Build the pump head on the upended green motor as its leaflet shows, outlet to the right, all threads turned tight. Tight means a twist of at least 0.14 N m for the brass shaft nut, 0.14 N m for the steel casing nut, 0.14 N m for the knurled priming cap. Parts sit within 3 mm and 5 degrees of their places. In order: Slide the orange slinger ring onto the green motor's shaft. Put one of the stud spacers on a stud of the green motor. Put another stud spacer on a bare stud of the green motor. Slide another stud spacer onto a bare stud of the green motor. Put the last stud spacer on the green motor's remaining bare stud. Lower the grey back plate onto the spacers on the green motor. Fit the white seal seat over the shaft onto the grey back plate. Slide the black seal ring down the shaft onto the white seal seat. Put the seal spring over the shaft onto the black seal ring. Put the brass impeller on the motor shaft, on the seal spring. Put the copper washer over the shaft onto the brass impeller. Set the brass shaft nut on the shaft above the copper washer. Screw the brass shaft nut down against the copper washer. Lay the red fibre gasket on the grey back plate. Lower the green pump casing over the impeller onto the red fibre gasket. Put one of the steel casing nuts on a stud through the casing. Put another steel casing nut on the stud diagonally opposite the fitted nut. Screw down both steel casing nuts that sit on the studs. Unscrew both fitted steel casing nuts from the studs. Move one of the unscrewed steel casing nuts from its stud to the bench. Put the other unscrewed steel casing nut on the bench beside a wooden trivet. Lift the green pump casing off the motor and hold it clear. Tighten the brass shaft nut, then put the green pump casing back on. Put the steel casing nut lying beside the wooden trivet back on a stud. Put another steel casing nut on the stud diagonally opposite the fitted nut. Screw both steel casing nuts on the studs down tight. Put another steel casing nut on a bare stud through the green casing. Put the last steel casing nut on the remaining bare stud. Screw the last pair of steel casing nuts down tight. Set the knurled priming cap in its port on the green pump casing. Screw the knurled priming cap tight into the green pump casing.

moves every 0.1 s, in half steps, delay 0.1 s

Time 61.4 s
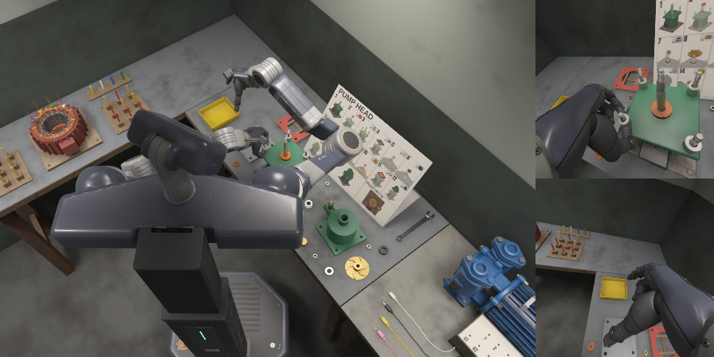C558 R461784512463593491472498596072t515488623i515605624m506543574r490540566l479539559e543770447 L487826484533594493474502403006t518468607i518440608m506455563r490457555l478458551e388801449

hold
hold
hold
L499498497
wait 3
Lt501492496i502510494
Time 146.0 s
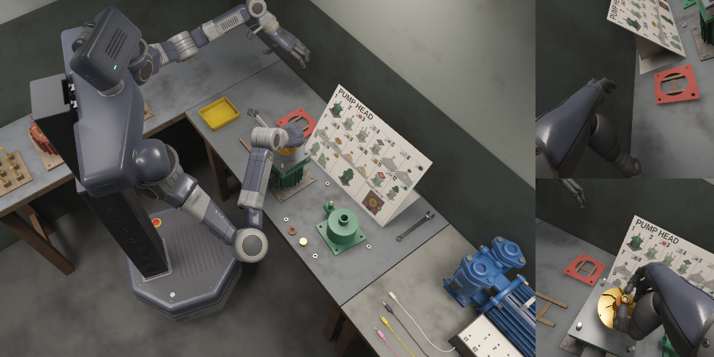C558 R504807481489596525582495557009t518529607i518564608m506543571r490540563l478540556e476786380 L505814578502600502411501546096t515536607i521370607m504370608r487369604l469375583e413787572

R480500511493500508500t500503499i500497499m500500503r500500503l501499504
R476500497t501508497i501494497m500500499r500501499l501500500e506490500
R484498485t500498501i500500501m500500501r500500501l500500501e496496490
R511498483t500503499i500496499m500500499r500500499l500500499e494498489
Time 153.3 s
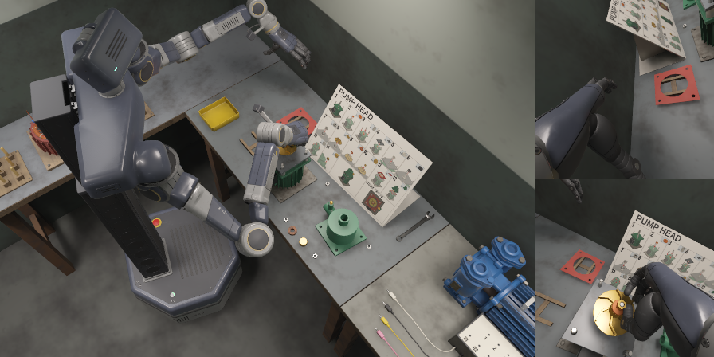C558 R506808481486597521583499556002t509536604i518562608m507543575r490540566l479539559e479783382 L506814577502600502411501546096t515536607i521370607m504370608r487369604l469375583e413787572

R460500492t511496503e490502483
R498498488t510498502
R513500473t501500500
R512500464t498500500i500497499
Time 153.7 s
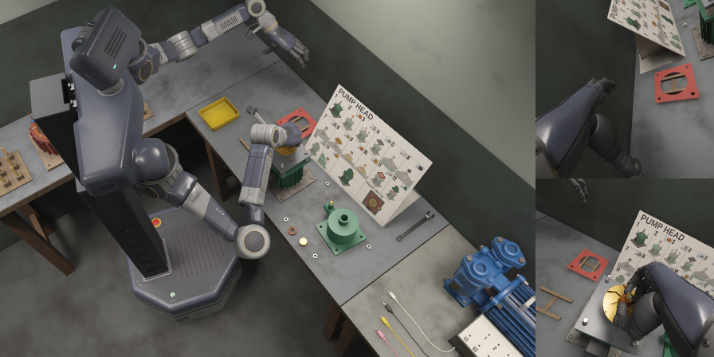C558 R502808481485597521582500558007t521532607i518564609m507543575r490540566l479539559e477784380 L505814579502600502411501546096t515536607i521370607m504370608r487369604l469375583e412787572

R524500484i500496498
R533500514i500496498
R512498524i500499499
R482500523
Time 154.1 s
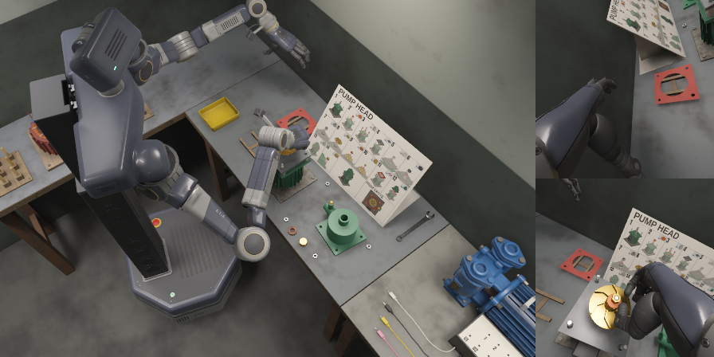C558 R508808479485597521582500557006t518532607i518561607m507543575r490540566l479539559e477783379 L505814578502600502411501546096t515536607i521370607m504370608r487369604l469375583e413787572

R478498528i500501501
R479500535t504500501e517494526
R462500519t508500501e505498509
R447500498
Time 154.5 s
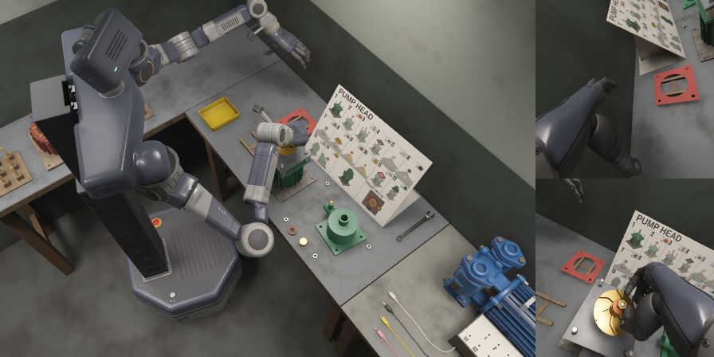C558 R506808482486597521582500557005t509533606i518562608m507543575r490540566l479539559e479783382 L506814577502600502411501546096t515536607i521370607m504370608r487369604l469375583e413787572

R470500490t511500501
R512500481t503500500
R518500471t499500500
R515500463
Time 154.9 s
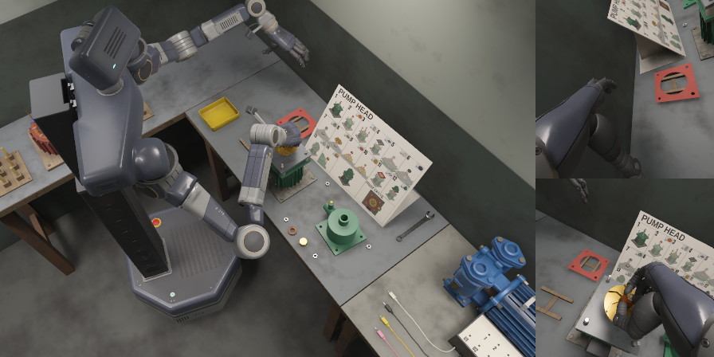C558 R503808480486597521582499558006t520532607i518564609m507543575r490540566l479539559e476784379 L505814579502600502411501546096t515536607i521370607m504370608r487369604l469375583e412787572

R524500484t498500500i500497499
R533500514i500497499
R512498524e519488523
R482498523
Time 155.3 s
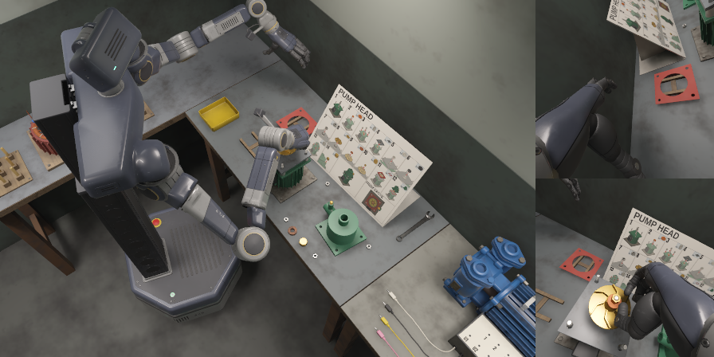C558 R508808479485597521582500557005t518532607i518562608m507543575r490540566l479539559e477784379 L505814578502600502411501546096t515536607i521370607m504370608r487369604l469375583e413787572

R476498527
R479500535
R463500517t508500501
R447500498
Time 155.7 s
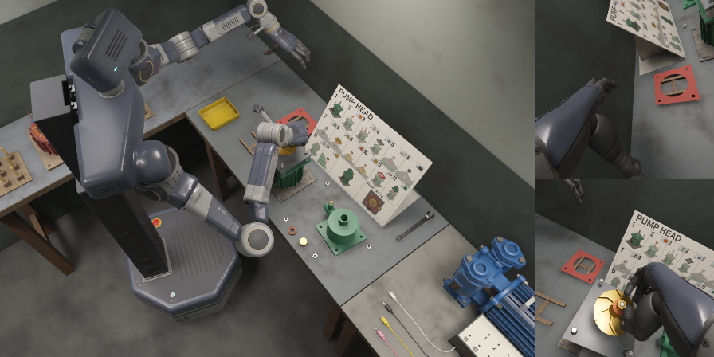C558 R506808481486597521582499557003t508534604i518561608m507543575r490540566l479539559e479783382 L506814577502600502411501546096t515536607i521370607m504370608r487369604l469375583e413787572

R462500493t511498502
R506498485t506500501
R516500470t501500500e491494479
R513500462t498500500e487494473
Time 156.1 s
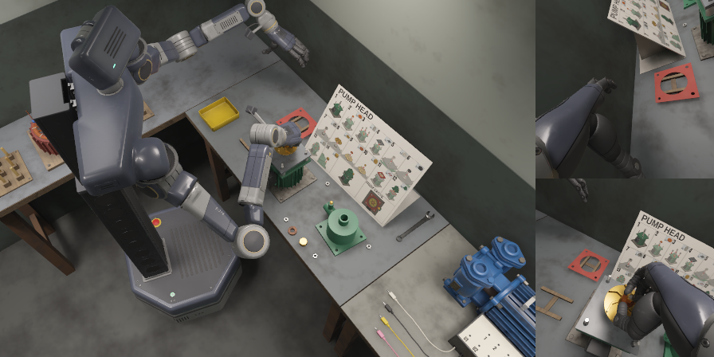C558 R502808481485597521581500558006t520532607i518563608m507543575r490540566l479539559e477784380 L505814579502600502411501546096t515536607i521370607m504370608r487369604l469375583e412787572

R525500482
R534500512
R512498524
R482498523
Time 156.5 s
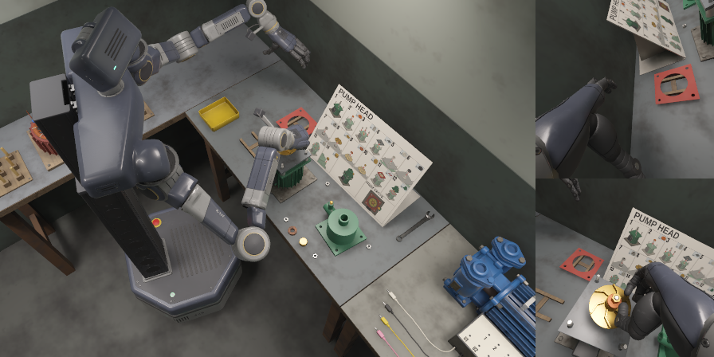C558 R508808479485597521582500557005t518532606i518562608m507543575r490540566l479539559e477783379 L506814578502600502411501546096t515536607i521370607m504370608r487369604l469375583e413787572

R478498528
R479500535t505499501
R465500518
R447500498e490506487
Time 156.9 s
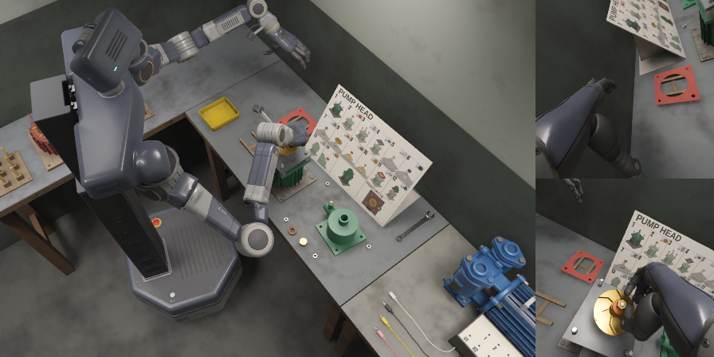C558 R507808482486597521582500557004t508534605i518561608m507543575r490540566l479539559e479783382 L506814577502600502411501546096t515536607i521370607m504370608r487369604l469375583e413787572

R462500493t513497503e490502483
R503498486
R516500472t501500500
R513500462t497500499
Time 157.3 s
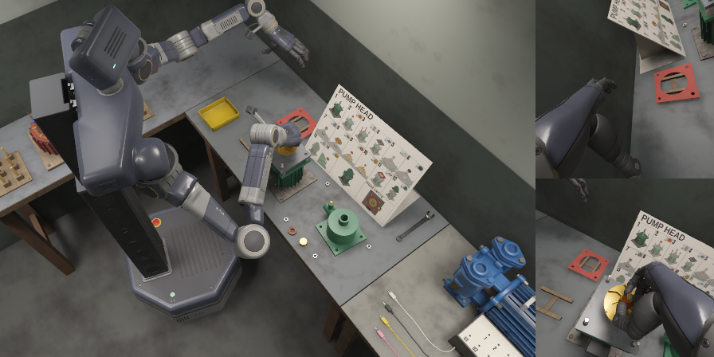C558 R502808481485597521581500558006t521532607i518563609m507543575r490540566l479539559e477784380 L505814579502600502411501546096t515536607i521370607m504370608r487369604l469375583e412787572

R525500482
R534500512t498500500
R512498524
R482498523
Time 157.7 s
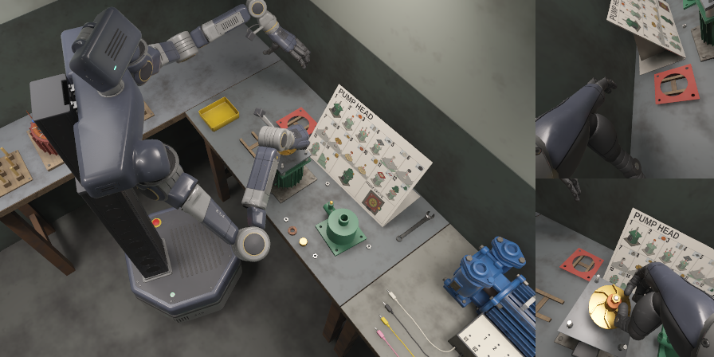C558 R508808479485597521582500557006t518532606i518562608m507543575r490540566l479539559e477783379 L506814578502600502411501546096t515536607i521370607m504370608r487369604l469375583e413787572

R478498528e514494519
R479500535t504500501
R463500517t508500501
R447500498
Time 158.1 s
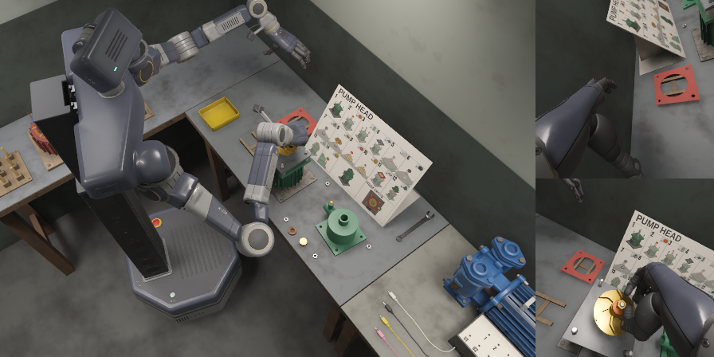C558 R507808482486597521582500557005t508533605i518561608m507543575r490540566l479539559e479782382 L506814577502600502411501546096t515536607i521370607m504370608r487369604l469375583e413787572

R464500494t514498503
R506498485t506500501
R516500470t499500500
R510500459
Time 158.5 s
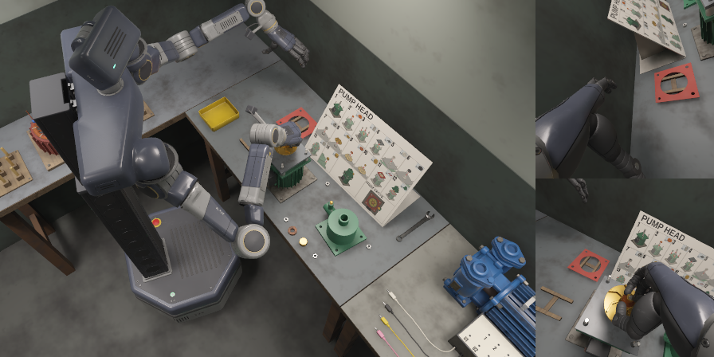C558 R502808481485597521582499558006t521532607i518563609m507543575r490540566l479539559e477784380 L505814579502600502411501546096t515536607i521370607m504370608r487369604l469375583e412787572

R501500466e487498478
Ri501496498e496496490
hold
hold
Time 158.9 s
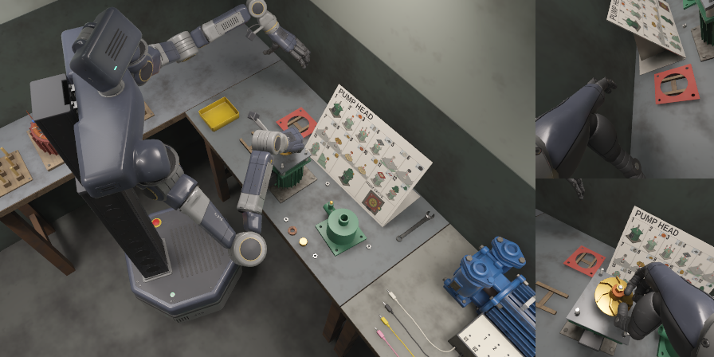C558 R503808475485597522582500557006t518532607i518561607m507543575r490540566l479539559e475784376 L506814578502600502411501546096t515536607i521370607m504370608r487369604l469375583e413787572

R500500500i500500501
hold
R510500506
R532498522
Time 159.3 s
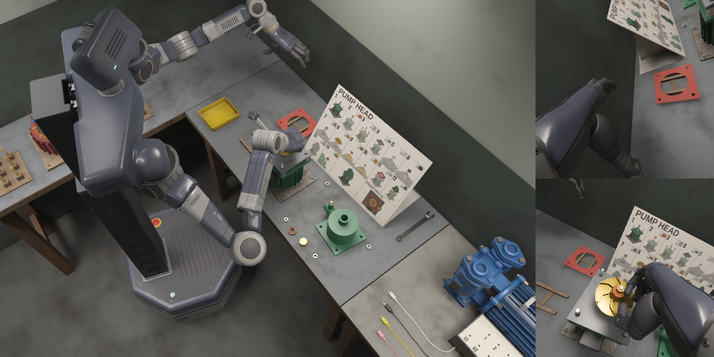C558 R503808476485597521582500557005t518532607i518561608m507543575r490540566l479539559e474784376 L505814578502600502411501546096t515536607i521370607m504370608r487369604l469375583e413787572

R527498528
R495500522
R478500521
R480498533
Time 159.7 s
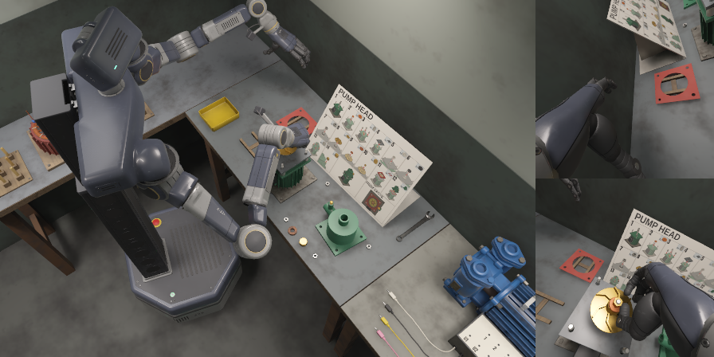C558 R507808480486597521582500557004t514533605i518561608m507543575r490540566l479539559e478783380 L506814578502600502411501546096t515536607i521370607m504370608r487369604l469375583e413787572

R471498529t506499501
R449500508t509499501e495502496
R451500493
R474498494t512496503
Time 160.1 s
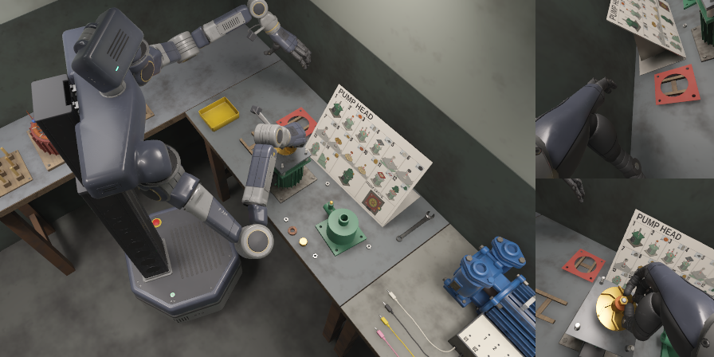C558 R502808481485596522582500558005t517533606i518562609m507543575r490540566l479539559e478783380 L506814578502600502411501546096t515536607i521370607m504370608r487369604l469375583e412787572

R510500480t503499501i500499499
R512500466t499500500
R521500470
R534500496i500495498
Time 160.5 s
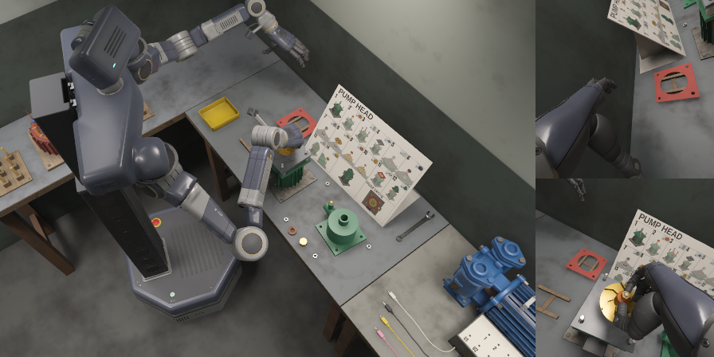C558 R503808478486597521582500558008t519532606i518565609m507543575r490540566l479539559e476784378 L505814579502600502411501546096t515536607i521370607m504370608r487369604l469375583e412787572

R527498519t499500500
R493498523i500499500
R478500523i500501500
R480500533e517494526
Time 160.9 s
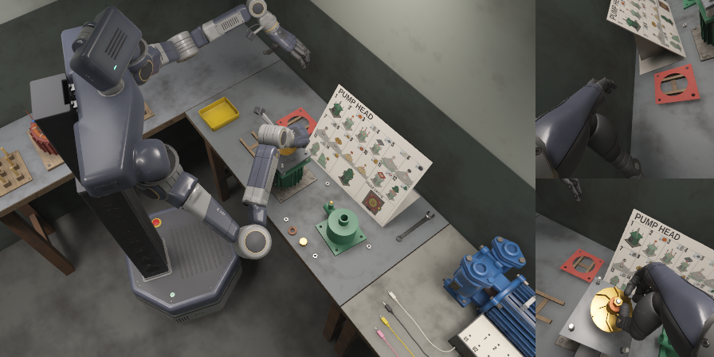C558 R507808480486597521582500557005t514533605i518561608m507543575r490540566l479539559e478783380 L506814578502600502411501546096t515536607i521370607m504370608r487369604l469375583e413787572

R473500528t506499502e514494519
R451500508
R452500496t513498502
R479498494t514498502 L492498503500500500500
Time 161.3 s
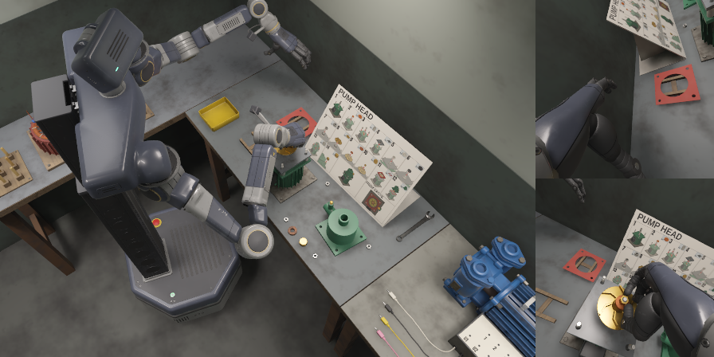C558 R502808482485596522582500558005t514533606i518562608m507543575r490540566l479539559e478783381 L506814578502600502411501546096t515536607i521370607m504370608r487369604l469375583e413787572

R513498477t503500500i500499500
R512500464t498500500
R522502468t496500500
R541504491i500494498
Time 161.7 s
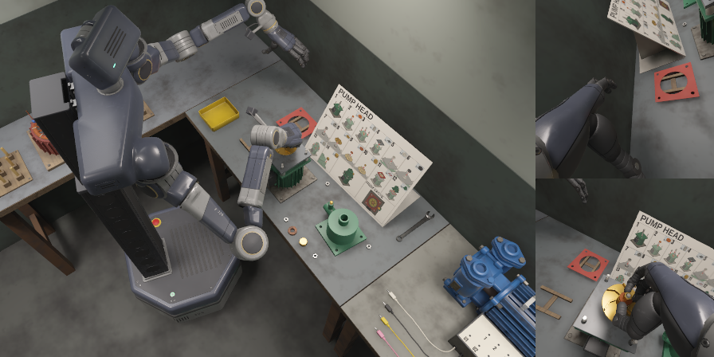C558 R503808479486597521581499558008t520532607i518566610m507543575r490540566l479539559e476784378 L505814579502600502411501546096t515536607i521370607m504370608r487369604l469375583e412787572

R527498518i500496499
R493498523i500499500e516490519
R478498523i500501500
R479498535i500501500
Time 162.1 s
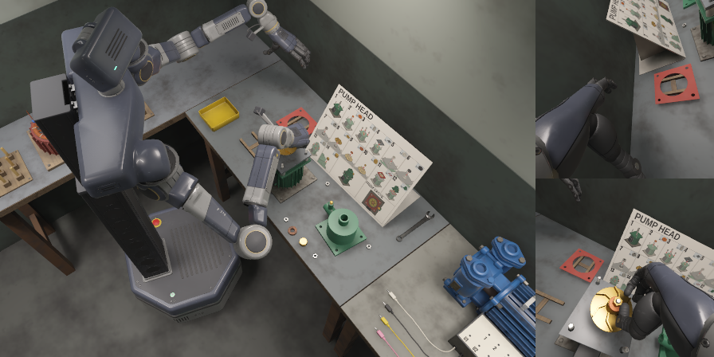C558 R507808480486597521582500557004t514533605i518561608m507543575r490540566l479539559e478782380 L506814578502600502411500546096t515536607i521370607m504370608r487369604l469375583e413787572

R473500528t506499502
R452500506
R452502496
R476498497t512497503
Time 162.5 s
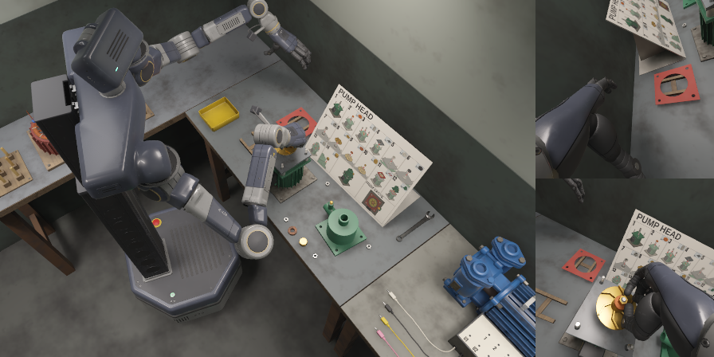C558 R503808481485596522582500558004t514534606i518562608m507543575r490540566l479539559e478783381 L506814577502600502411500546096t515536607i521370607m504370608r487369604l469375583e413787572

R511498479t503499500
R512500464t499500499i500498499
R511502468e489496478 L502498494
R515500489i500495498
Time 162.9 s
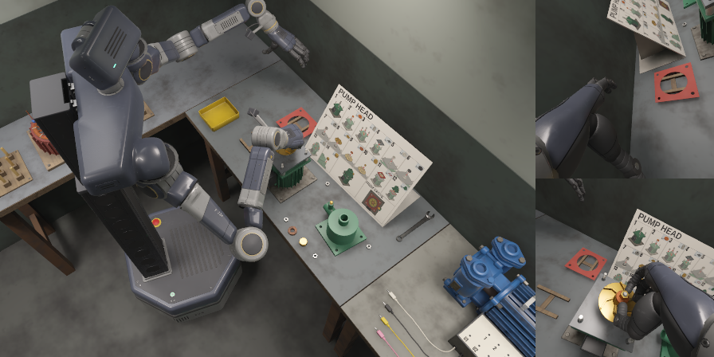C558 R504808478485597521582500557007t519532606i517565609m507543575r490540566l479539559e476784378 L505814579502600502411501546096t515536607i521370607m504370608r487369604l469375583e412787572

R516498504i500496498
R508498507i500499500
Ri500501500
Ri500501501
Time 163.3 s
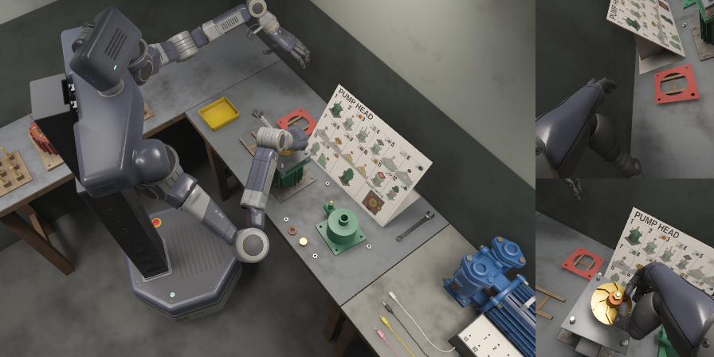C558 R506808478485597521582500557005t518532606i518561607m507543575r490540566l479539559e476783378 L505814578502600502411501546096t515536607i521370607m504370608r487369604l469375583e413787572

hold
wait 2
R496498498
hold
hold
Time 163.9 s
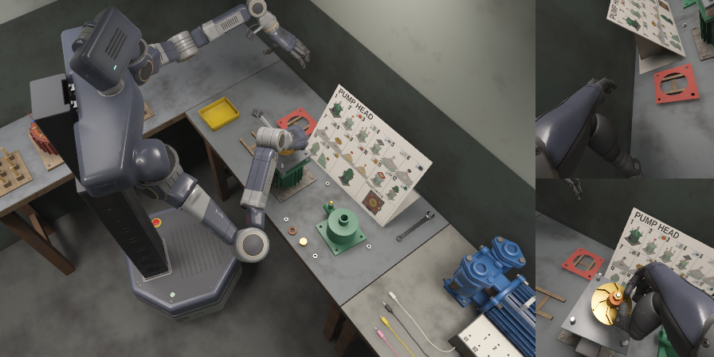C558 R506808478485597521582500557005t518532606i518562608m507543575r490540566l479539559e476783378 L505814578502600502411501546096t515536607i521370607m504370608r487369604l469375583e413787572

hold
R509500506
R516500513
R498498514
R477498514
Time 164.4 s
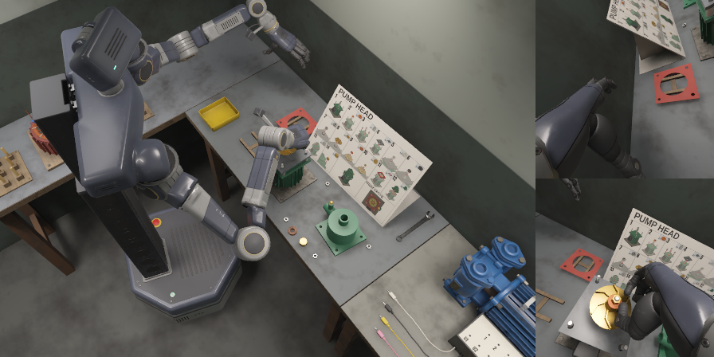C558 R508808479485597521582500557005t518532606i518562608m507543575r490540566l479539559e478783379 L505814578502600502411501546096t515536607i521370607m504370608r487369604l469375583e413787572

R474500526
R479500535
R464500520t508498503
R448502500e490506487
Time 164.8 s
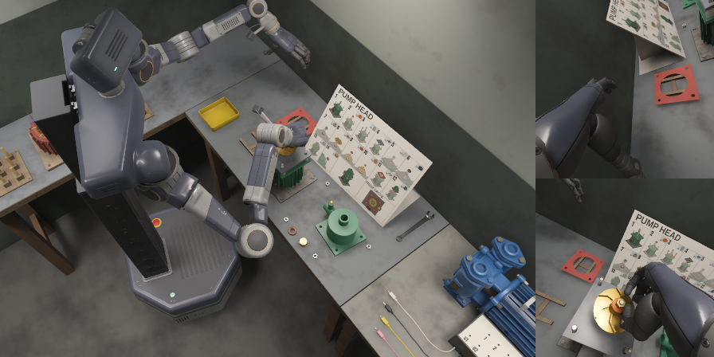C558 R507808481486597521582500557004t509533605i518562608m507543575r490540566l479539559e479783382 L506813577502600503411500546096t515536607i521370607m504370608r487369604l469375583e413787572

R464502494t513497503
R507498483t504499500
R516498470t499500500i500498499
R512500460t497501499
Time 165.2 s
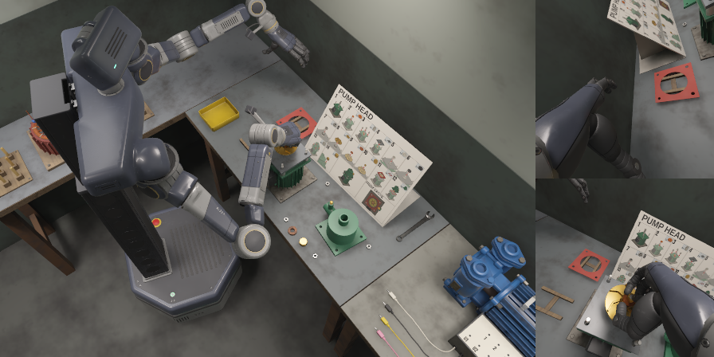C558 R501808481485597521581500558007t520532607i518563609m507543575r490540566l479539559e477783380 L505814579502600502411501546096t515536607i521370607m504370608r487369604l469375583e412787572

R522502468i500496498
R534502479i499493497
R528502483i499492496
Ri500497498
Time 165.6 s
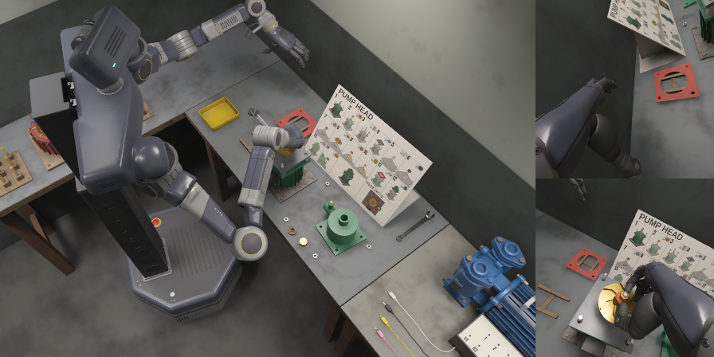C558 R505808478485597521581500558006t518532606i518562608m507543575r490540566l479539559e476783378 L505814579502600502411501546096t515536607i521370607m504370608r487369604l469375583e413787572

Ri500501500
R496498505
hold
R503498493i500501501
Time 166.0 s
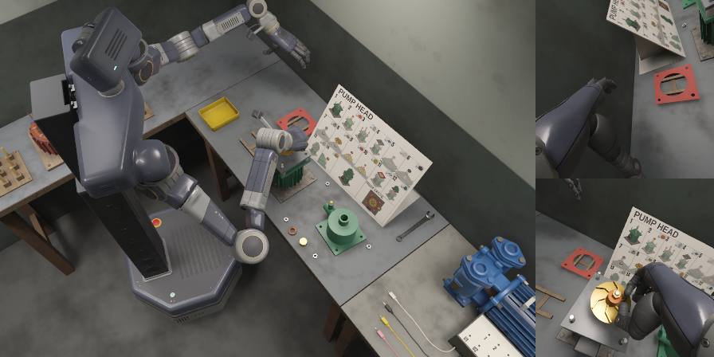C558 R506808477485597521582500557005t517533606i518561607m507543575r490540566l479539559e476783377 L505814578502600502411501546096t515536607i521370607m504370608r487369604l469375583e413787572

R505496487
R493496506
R481496527e516492519
R481498525
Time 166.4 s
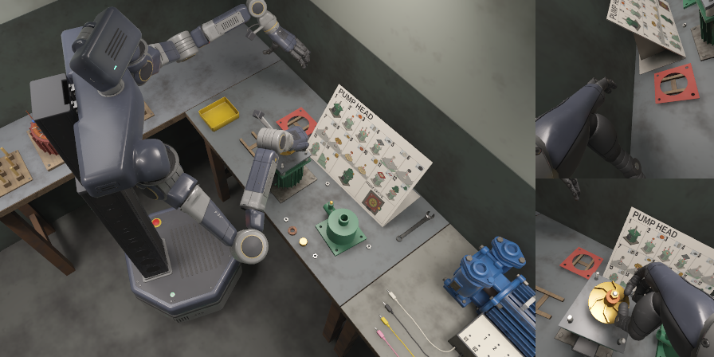C558 R506808477485597522582500557005t517533606i518562608m507543575r490540566l479539559e476783378 L505814578502600502411501546096t515536607i521370607m504370608r487369604l469375583e413787572

hold
hold
hold
R499498497500486500500t500496501i499503500
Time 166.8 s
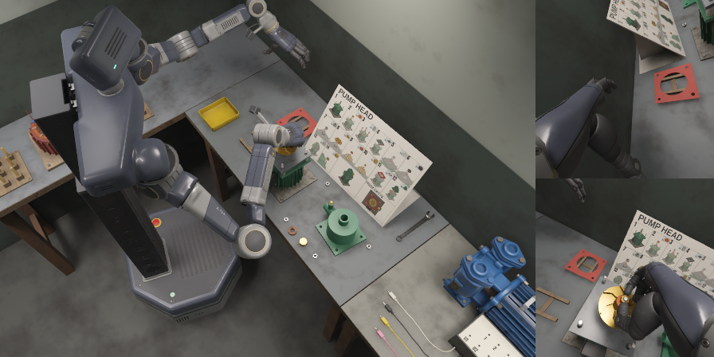C558 R504808481485597521582500557005t517532606i518562608m507543575r490540566l479539559e478782380 L505814578502600502411501546096t515536607i521370607m504370608r487369604l469375583e413787572

R498498499500472500500
R500500500500468500500t500497500
R500500500500468500500i500501500
R501498498500468500500
